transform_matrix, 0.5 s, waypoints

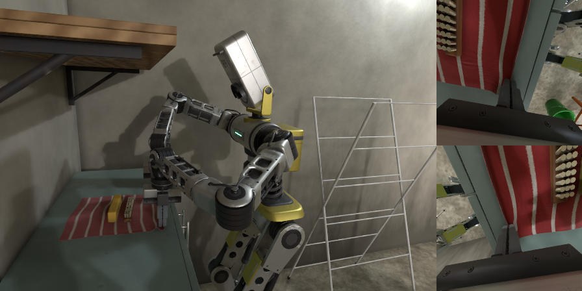R 414 -42 13, 2 0 -100, 100 -1 2, 2. L 408 176 13, 1 0 -100, -100 1 -1, 2. Base. Camera 435 929 442, -25 -94 -23, -97 25 4
right matrix: 0.015 1.000 0.017 0.414 1.000 -0.015 0.003 -0.042 0.003 0.017 -1.000 0.013; gripper: 0.002
left matrix: -0.011 -1.000 0.012 0.408 -1.000 0.011 0.000 0.176 0.000 -0.012 -1.000 0.013; gripper: 0.002
base: 0.000 0.000 0.000

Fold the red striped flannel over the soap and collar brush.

right matrix: 0.013 1.000 0.004 0.401 1.000 -0.013 -0.002 -0.044 -0.002 0.004 -1.000 0.013; gripper: 0.000
left matrix: -0.013 -1.000 0.001 0.399 -1.000 0.013 0.003 0.177 -0.003 -0.001 -1.000 0.014; gripper: 0.000
